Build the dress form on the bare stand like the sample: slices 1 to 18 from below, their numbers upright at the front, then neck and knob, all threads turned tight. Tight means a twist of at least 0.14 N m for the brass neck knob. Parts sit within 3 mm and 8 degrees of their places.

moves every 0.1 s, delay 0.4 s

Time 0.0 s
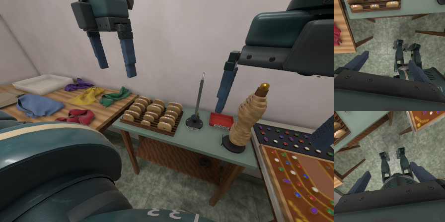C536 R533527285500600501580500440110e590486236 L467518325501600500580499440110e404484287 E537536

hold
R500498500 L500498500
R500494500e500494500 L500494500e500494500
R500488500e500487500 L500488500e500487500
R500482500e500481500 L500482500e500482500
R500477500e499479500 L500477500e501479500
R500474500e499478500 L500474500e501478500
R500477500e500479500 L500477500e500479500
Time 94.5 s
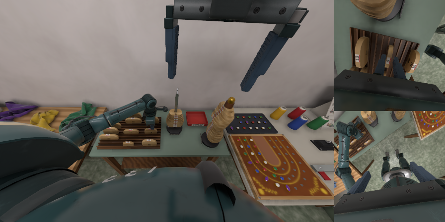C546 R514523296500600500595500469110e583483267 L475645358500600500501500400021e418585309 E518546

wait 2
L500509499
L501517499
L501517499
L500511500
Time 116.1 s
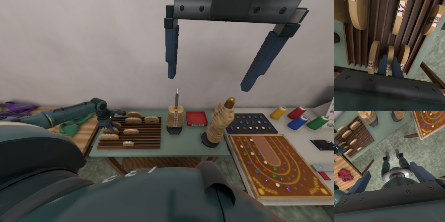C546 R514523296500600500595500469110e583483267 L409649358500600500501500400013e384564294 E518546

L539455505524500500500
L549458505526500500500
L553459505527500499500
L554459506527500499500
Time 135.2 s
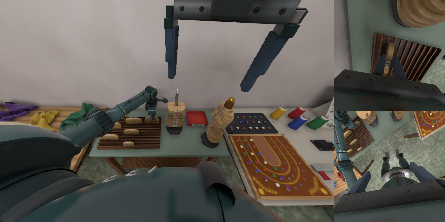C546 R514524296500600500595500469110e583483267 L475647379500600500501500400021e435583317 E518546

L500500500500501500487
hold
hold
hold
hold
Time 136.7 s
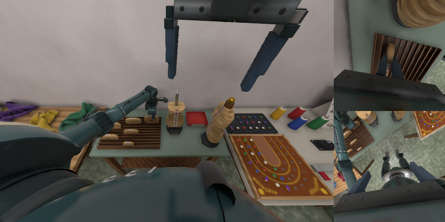C546 R514524296500600500595500469110e583483267 L475643379500600501501501400013e433582317 E518546

L508464492532500500500
L509464491533500500500
L510461489534500500500
L511456486534500500500
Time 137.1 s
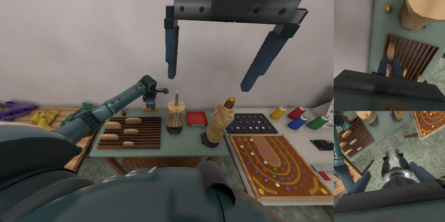C546 R514524296500600500595500469110e583483267 L475621380499596527501527404013e421580315 E518546

L512451482533500500500
L514447480531500500500
L517444478528500500500
L525452481524500500500
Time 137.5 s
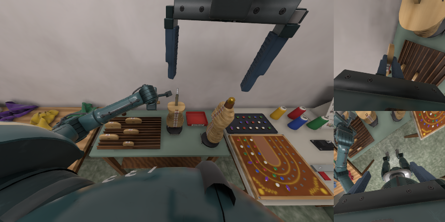C546 R514524296500600500595500469110e583483267 L479604376498571570501570429013e413582309 E518546

L537468488520499500500
L544484496515499500500e544508511
L546495501511500500500e543505509
L542501503509500500500e538504505
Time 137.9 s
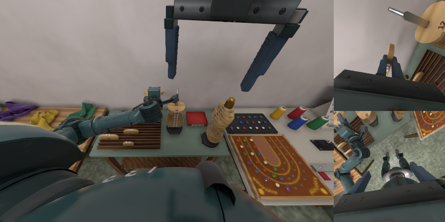C546 R514524296500600500595500469110e583483267 L487579366498528596500596472013e418585309 E518546

L537502503507501500500
L527502502505501501500
L515504501
L506504501501500500500
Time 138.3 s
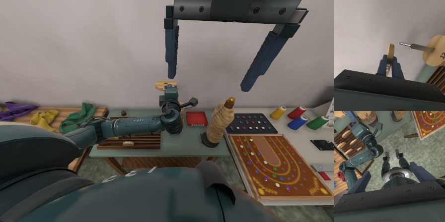C546 R514524296500600500595500469110e583483267 L503573364497508600500600492013e432587312 E518546

hold
hold
hold
hold
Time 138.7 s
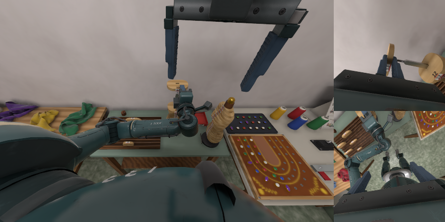C546 R514524296500600500595500469110e583483267 L515574365497501600500600499013e443589313 E518546

L500500500
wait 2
L500502500
L500505500
L500507500
L500510500
L500514500
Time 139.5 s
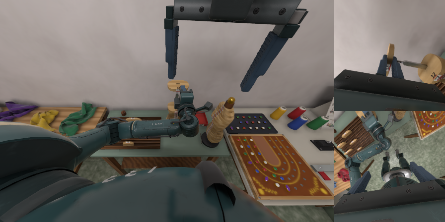C546 R514524296500600500595500469110e583483267 L516575365497500600500600500013e443589312 E518546

L500519500
L500529500
L500538500e497508492
L501539500e499508492
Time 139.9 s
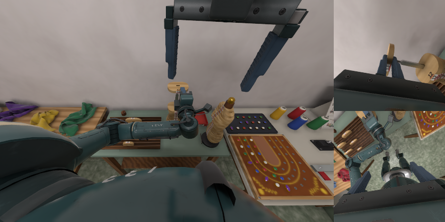C546 R514524296500600500595500469110e583483267 L516579365497500600500600500013e443590311 E518546

L501535499e500508492
L500527499
L500517500
L500508500
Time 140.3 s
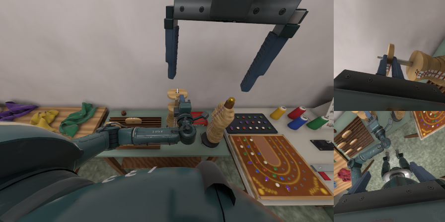C546 R514524296500600500595500469110e583483267 L515590365497500600500600500013e442593308 E518546

hold
hold
L501500500
hold
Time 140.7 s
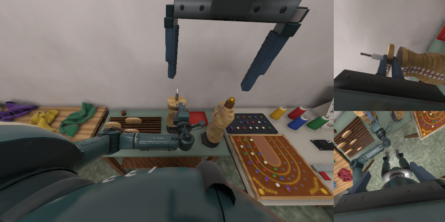C546 R514523296500600500595500469110e583483267 L515602365497500600500600500013e443595305 E518546

hold
L500500500500501500510
L500500500500501500508
hold
L500500500
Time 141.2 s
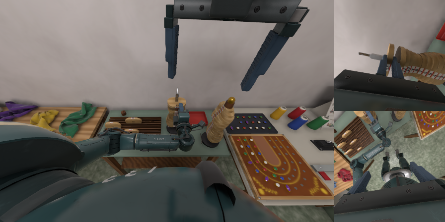C546 R514523296500600500595500469110e583483267 L515603365497500600500600500013e443596305 E518546

hold
hold
L500500492
L499500479
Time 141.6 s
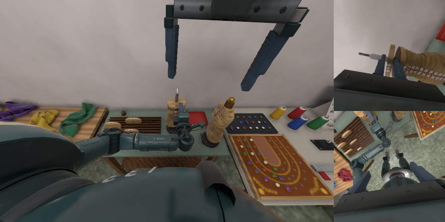C546 R514523296500600500595500469110e583483267 L516603365498500600500600500021e442596305 E518546

L489503475494500500500
L473509482485500500500
L458515491477500500500e459496496
L448518496472500500500e450489497
L443520498469500500500e445483495
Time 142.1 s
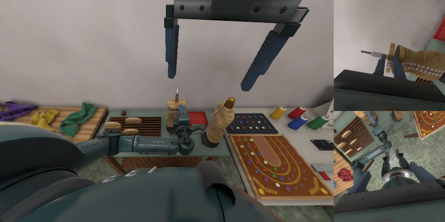C546 R514523296500600500595500469110e583483267 L514603358498504600500600496021e440597303 E518546

L441521499469500500500e444477494
L440521503471500500500e444470494
L439521507474500500500e446463493
L439521510476500500500
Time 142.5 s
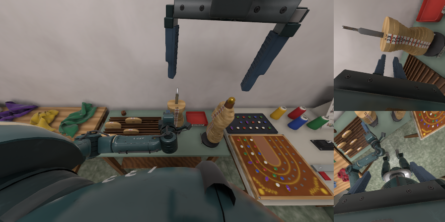C546 R514523296500600500595501469110e583483267 L492611355498543590500590457021e419593301 E518546

L440521511476500500500
L440521511477500500500
L441520511478500500500
L441519511478500500500
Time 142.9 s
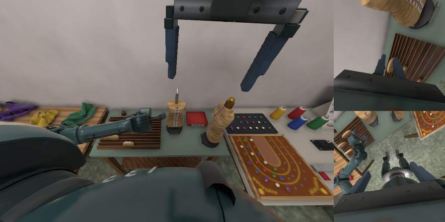C546 R514524296500600500595501469110e583483267 L466620358499575567500567425021e395578297 E518546

L441518511478500500500
L441518511478500500500
L442517511478500500500
L451519509481500500500
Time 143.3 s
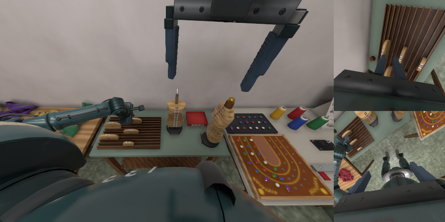C546 R514524296500600500595500469110e583483267 L442627362499591542500542409021e385566295 E518546

L465523506486500500500
L479522503492500501500
L491515501497500501500
L497508500
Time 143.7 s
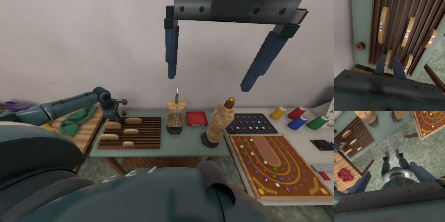C546 R514524296500600500595500469110e583483267 L417634367500599511501511401021e384561296 E518546

hold
hold
hold
hold
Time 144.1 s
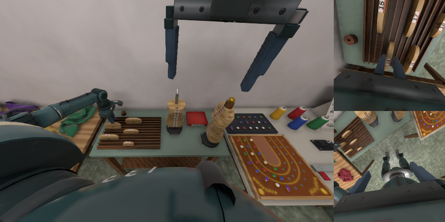C546 R514524296500600500595500469110e583483267 L409642369501600500501500400021e389566299 E518546

hold
L501508499
L501516499
L501515499
L500510500
L500505500
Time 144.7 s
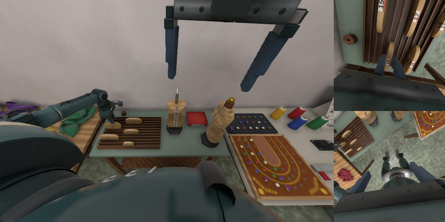C546 R514524296500600500595500469110e583483267 L409643369500600500501500400021e389567300 E518546

hold
hold
L500500500500501500487
hold
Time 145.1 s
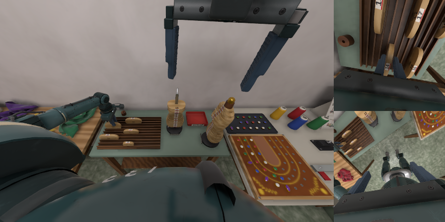C546 R514524296500600500595500469110e583483267 L409649368500600500501500400021e391569300 E518546

L500500500500500500500
hold
hold
L500500500500500500495
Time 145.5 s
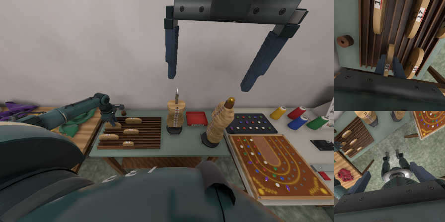C546 R514524296500600500595500469110e583483267 L409649368500600500500500400014e391569300 E518546

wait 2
L500497500
L500483501501500500500
L501466502504500500500
L512456501512500500500
L525453500520499500500
L539456500524500500500
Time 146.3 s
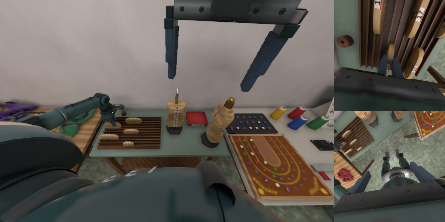C546 R514524296500600500595500469110e583483267 L409648368500600500500500400013e390568299 E518546

L550458499526500499500
L554460498527500499500
L554460498526500499500
L554458497526500499500
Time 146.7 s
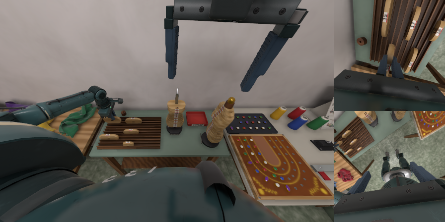C546 R514524296500600500595500469110e583483267 L415631369499598518501518402013e382559294 E518546

L553457498526500500500
L553457497526500500500
L553456497525500500500
L553456496525499500500e541536524
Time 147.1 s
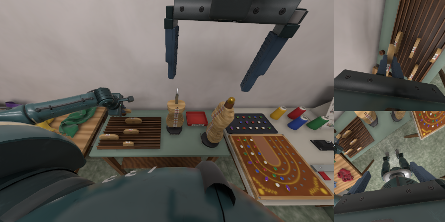C546 R514524296500600500595500469110e583483267 L437613368499584555501555416013e380556292 E518546

L553457496524499500500
L552459495523500500500
L551462496522500500500
L551473498519500500500
